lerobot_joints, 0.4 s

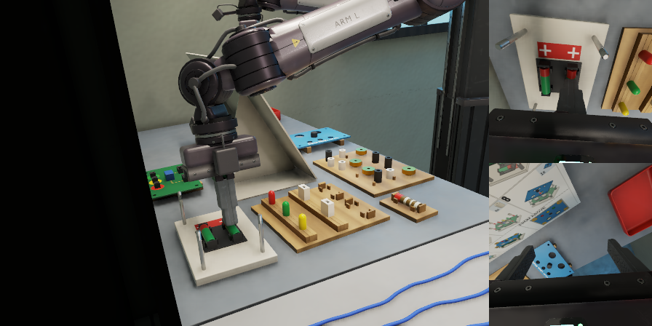R joints 0 -7 -9 106 -22 -108 30, 430 -112 211, 0 0 -100, 0 -100 0, 110. L joints 7 18 14 66 -29 -78 -53, 435 444 44, -8 16 -98, -90 -44 0, 0. Torso joints 930. Base. Camera 334 938 322, 13 -93 -36, -99 -10 -9
{"right_j1.pos": 0.2, "right_j2.pos": -6.9, "right_j3.pos": -9.2, "right_j4.pos": 105.7, "right_j5.pos": -22.2, "right_j6.pos": -108.4, "right_j7.pos": 30.5, "right_grip.pos": 100, "left_j1.pos": 6.9, "left_j2.pos": 18.2, "left_j3.pos": 13.9, "left_j4.pos": 66.1, "left_j5.pos": -28.8, "left_j6.pos": -77.8, "left_j7.pos": -52.5, "left_grip.pos": 0, "t1.pos": 929.7, "forward.pos": 0.0, "left.pos": 0.0, "turn_left.pos": 0.0}

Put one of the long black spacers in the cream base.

{"right_j1.pos": -0.2, "right_j2.pos": -6.9, "right_j3.pos": -9.2, "right_j4.pos": 106.3, "right_j5.pos": -22.2, "right_j6.pos": -108.5, "right_j7.pos": 30.4, "right_grip.pos": 100, "left_j1.pos": 3.7, "left_j2.pos": 12.8, "left_j3.pos": 23.2, "left_j4.pos": 81.0, "left_j5.pos": -36.4, "left_j6.pos": -89.0, "left_j7.pos": -54.1, "left_grip.pos": 25, "t1.pos": 930.1, "forward.pos": 0.4, "left.pos": 0.3, "turn_left.pos": 0.0}
